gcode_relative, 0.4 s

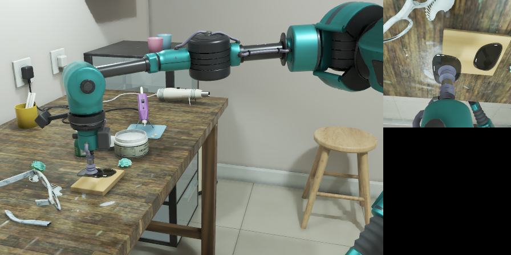R 627 -311 46, 1 0 -100, -44 -90 -1, 0. Camera 807 424 406, -46 -82 -34, -87 49 0

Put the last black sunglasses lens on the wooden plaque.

G91 G1 X-4.7 Y-16.0 Z-7.4 A0.1 B0.7 C-6.7 S0.0
